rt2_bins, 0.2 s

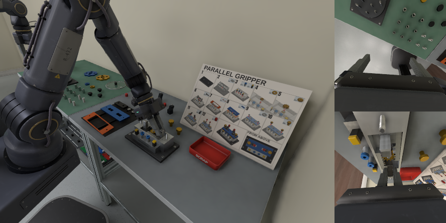R 313 -471 73, -20 -55 -81, 94 -34 0, 13. L 434 297 230, 0 0 -100, 0 -100 0, 110. Base. Camera -172 -666 494, 80 28 -53, 35 -94 4

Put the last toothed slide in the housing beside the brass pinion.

0 128 127 128 128 128 128 189 128 128 128 128 128 128 0 128 128 128
